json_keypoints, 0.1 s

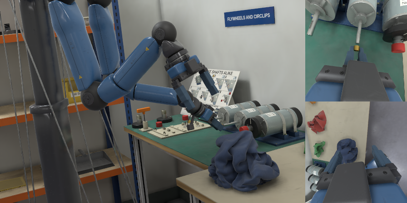R 506 -306 329, 43 -9 -90, -65 -72 -24, 94. L 525 303 77, 58 41 -71, 58 -82 0, 17. Camera 595 -1547 562, -19 97 -18, 98 17 -11
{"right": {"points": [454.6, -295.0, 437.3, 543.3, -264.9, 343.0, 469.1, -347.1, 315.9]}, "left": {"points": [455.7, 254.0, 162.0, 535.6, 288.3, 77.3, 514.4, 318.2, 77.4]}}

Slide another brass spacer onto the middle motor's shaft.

{"right": {"points": [454.6, -295.1, 437.2, 543.3, -265.0, 343.0, 469.1, -347.2, 315.9]}, "left": {"points": [458.6, 255.4, 161.7, 533.7, 296.5, 77.0, 522.1, 312.9, 77.1]}}
